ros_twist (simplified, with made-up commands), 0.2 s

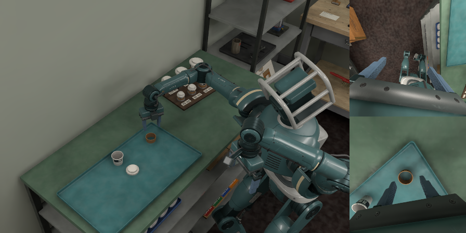R 410 -487 89, 0 0 -100, -100 2 0, 62. L 378 176 428, 0 0 -100, 0 -100 0, 110. Base. Camera 952 791 1422, -34 -65 -67, -90 44 2

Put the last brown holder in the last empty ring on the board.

right_twist: {linear: {x: 0.038, y: 0.034, z: -0.098}, angular: {x: 0.00, y: 0.00, z: 0.00}}
right_gripper: {position: 0.062}
left_twist: {linear: {x: 0.000, y: 0.000, z: 0.000}, angular: {x: 0.00, y: 0.00, z: 0.00}}
left_gripper: {position: 0.110}
cmd_vel: {linear: {x: 0.000, y: 0.000}, angular: {z: 0.00}}
